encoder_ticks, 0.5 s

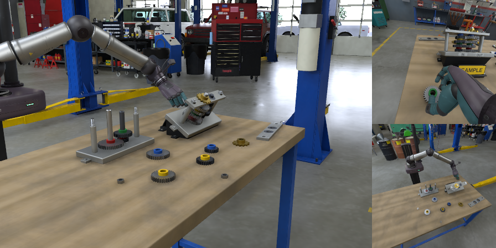R joints -56 69 21 52 104 -54 -42, 471 632 900, 19 44 -88, 92 -40 0, 22, tips 16 21 106, 17 73 108, 6 44 74, -10 41 66, -22 39 59. Torso joints 700. Base. Camera 1371 -670 1256, -54 80 -27, 83 56 0
1407,2834,2288,2641,3232,1434,1575,22,16,21,106,17,73,108,6,44,74,-10,41,66,-22,39,59,700,0,0,2048

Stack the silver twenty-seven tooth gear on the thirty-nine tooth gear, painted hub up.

1403,2860,2280,2632,3219,1447,1596,22,16,21,107,17,73,108,6,44,74,-10,41,66,-21,39,59,700,0,0,2048
